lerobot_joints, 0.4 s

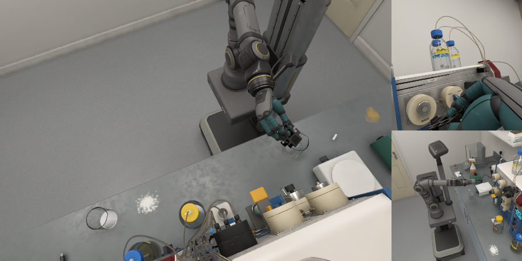R joints -89 -21 -18 113 54 2 -2, 188 450 1233, -29 87 -39, 81 44 38, 10, tips 14 20 105, 17 40 102, 2 45 108. Torso joints 465. Camera 420 582 1719, -8 -41 -91, -93 36 -8
{"j1.pos": -89.3, "j2.pos": -20.7, "j3.pos": -17.6, "j4.pos": 113.5, "j5.pos": 53.6, "j6.pos": 2.4, "j7.pos": -2.3, "grip.pos": 12, "thumb_x.pos": 13.6, "thumb_y.pos": 20.2, "thumb_z.pos": 104.6, "index_x.pos": 16.8, "index_y.pos": 40.4, "index_z.pos": 101.9, "middle_x.pos": 2.0, "middle_y.pos": 44.8, "middle_z.pos": 107.6, "t1.pos": 465.0}

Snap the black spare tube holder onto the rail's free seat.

{"j1.pos": -98.2, "j2.pos": -9.3, "j3.pos": -19.9, "j4.pos": 105.0, "j5.pos": 57.8, "j6.pos": -20.8, "j7.pos": 4.1, "grip.pos": 0, "thumb_x.pos": 10.4, "thumb_y.pos": 46.6, "thumb_z.pos": 95.1, "index_x.pos": 16.7, "index_y.pos": 39.0, "index_z.pos": 101.3, "middle_x.pos": 5.8, "middle_y.pos": 21.8, "middle_z.pos": 92.6, "t1.pos": 465.0}
